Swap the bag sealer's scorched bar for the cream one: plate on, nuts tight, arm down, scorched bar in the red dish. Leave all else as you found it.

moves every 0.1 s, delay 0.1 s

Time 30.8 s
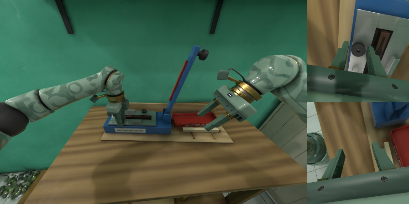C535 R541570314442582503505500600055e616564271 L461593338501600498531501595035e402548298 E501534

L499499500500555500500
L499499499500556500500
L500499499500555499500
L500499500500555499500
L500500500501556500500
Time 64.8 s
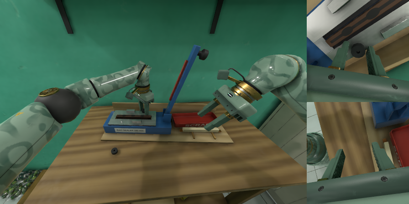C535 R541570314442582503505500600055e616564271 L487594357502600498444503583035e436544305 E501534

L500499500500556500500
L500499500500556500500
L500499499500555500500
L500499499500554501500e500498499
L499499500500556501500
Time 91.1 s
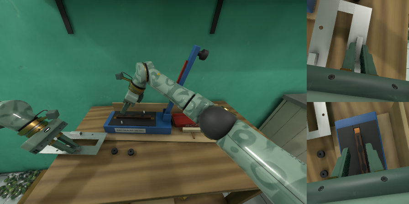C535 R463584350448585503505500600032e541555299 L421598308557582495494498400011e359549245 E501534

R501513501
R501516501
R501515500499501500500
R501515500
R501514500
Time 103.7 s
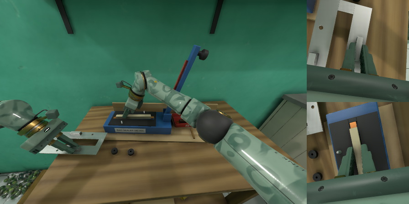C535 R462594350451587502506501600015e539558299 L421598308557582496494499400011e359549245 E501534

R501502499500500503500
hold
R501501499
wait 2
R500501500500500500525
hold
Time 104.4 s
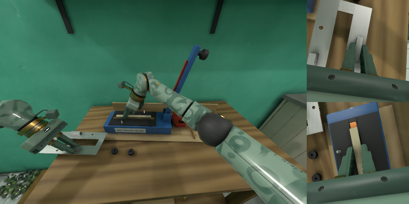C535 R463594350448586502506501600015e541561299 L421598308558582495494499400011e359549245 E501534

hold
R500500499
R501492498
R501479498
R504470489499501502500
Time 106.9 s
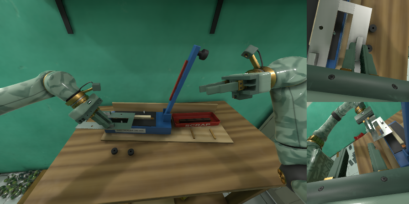C535 R537539318402518499506538592040e599586276 L455582325556583495495498400011e373546274 E501534

R526480523493503517500 L539498521e529499530
R520482527493503518500 L539498521e531498529
R514485530493504518500 L539500521
R510486531493504518500 L531503517502500500500
R508486532493504517500 L516508509
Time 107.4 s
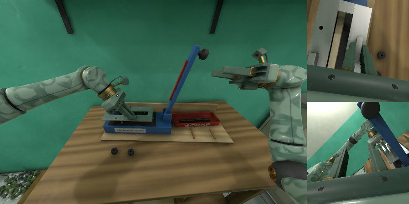C535 R549529333402483506497551586040e593588279 L477582337556583495494498400011e392545292 E501534

R506487530494503516500 L505508503
R504490525495503513500 L500504500
R503493517497503509500
hold
R500499500
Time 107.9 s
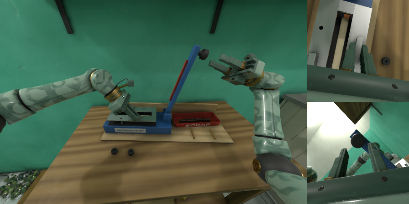C535 R552524345407464512490556582040e587588283 L479585338557582496495499400011e393547293 E501534

R500500499500500500500
hold
hold
L500503499500500500500
L499507499
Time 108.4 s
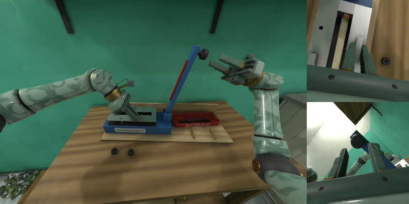C535 R552525345408464513490556582040e587588283 L479586338557582496495499400011e393547293 E501534

L499509499
L500509499
L500509499
L500509499
hold
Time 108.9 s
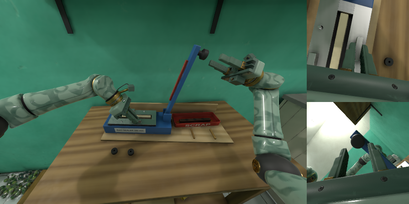C535 R552525345408464513490556582040e587588283 L479591338557582496495499400011e393550293 E501534

hold
hold
L500501500
L500502500
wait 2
L500503499500500500529
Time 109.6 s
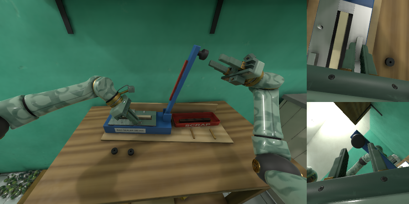C535 R552525345408464513490556582040e587588283 L479592338557582496495499400011e393550293 E501534

hold
hold
hold
L500500501
L500489500
L499478497498497502500
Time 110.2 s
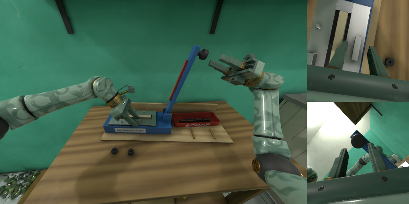C535 R552525345408464513490556582040e587588283 L479592338557582496495499400040e393550293 E501534

L498477484491485508500
L496485470485472514500
L495493464483465517500
L494498463484462518500
L494504464486460518500
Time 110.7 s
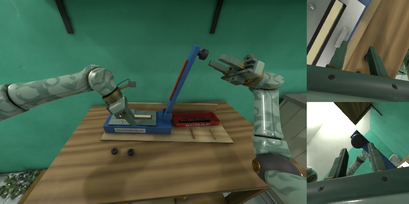C535 R552524345408464512490556582040e587588283 L477584325539592497538481410040e393539292 E501534

L495512468489460518500
L495526475492460517500
L496537481494459516500
L497537488496460512500
L498530493498462509500
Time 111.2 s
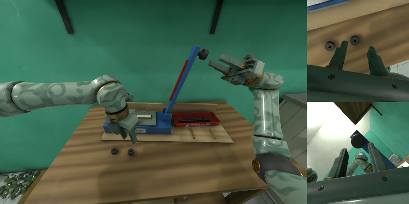C535 R552525345408464513490556582040e586588283 L474596312508600499593492465040e400539296 E501534

L499517496499476505500
L500505499500491502500
hold
hold
L500508498
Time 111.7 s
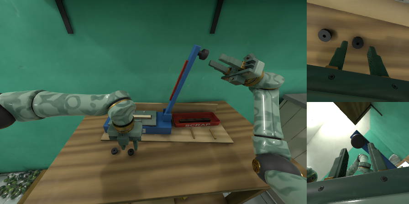C535 R552524345408464513490556582040e587588283 L474603311501600499600499494040e402542298 E501534

L500517497
L500519498
L500517499500501499500
L500510499
hold
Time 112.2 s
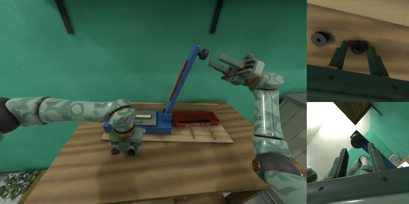C535 R552525345408464513490556582040e586588283 L474611310502600499600498493040e402547298 E501534

hold
L500499500500500500460
hold
hold
hold
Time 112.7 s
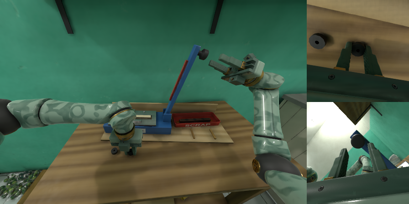C535 R552525345408464513490556582040e587588283 L474611310502600499600498493024e402547298 E501534

L500498499
L500488499
L500476500500496500500e500483499
L502465503499478500500
L504459506499460500500
L506456511499451500500
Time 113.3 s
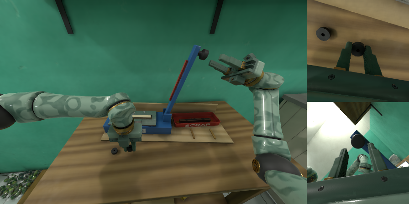C535 R552525345408464513490556582040e587588283 L474602311502600499600498507024e402541298 E501534

L508459517500449500500
L509471527500450501500
L511483537500450501500
L511494543500450500500
L510501546500450500500
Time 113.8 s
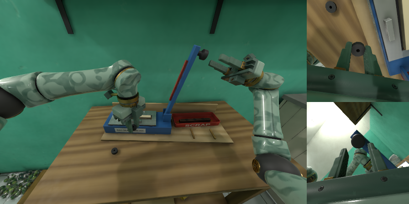C535 R552525345408464513490556582040e586588283 L479584325502600498545501589024e412535301 E501534

L510503546501450500500
L510503546502450500500
R500499499 L510503545502450500500
L509503545501450500500
L508502538501450500500
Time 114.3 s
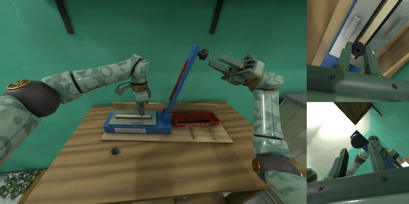C535 R552525345408464513490556582040e587588283 L486586350502600497453503588024e432539305 E501534

L506501529502454501500
L503501516502471501500
L500500506501490500500
L499500501
hold
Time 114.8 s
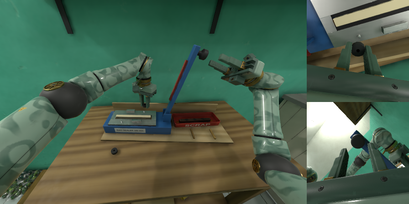C535 R552525345408464513490556582040e586588283 L488587360502600498414503552024e442539305 E501534

L500501498
L498507494
L495512489
L496511491
L499507496
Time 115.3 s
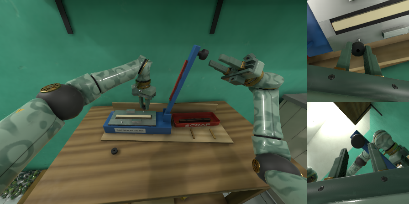C535 R552525345408464513490556582040e587588283 L487590357502600499415502552024e437542305 E501534

L500502498
L499500498
L499500499
L499500500
L501500501
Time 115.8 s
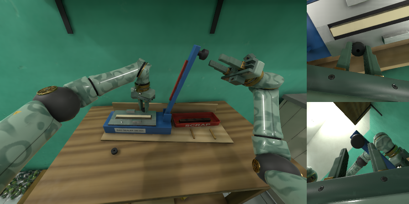C535 R552525345408464513490556582040e586588283 L487591357502600499415503552024e436543305 E501534

L502499501
L502499499
L501499498
L500499497
L499499498
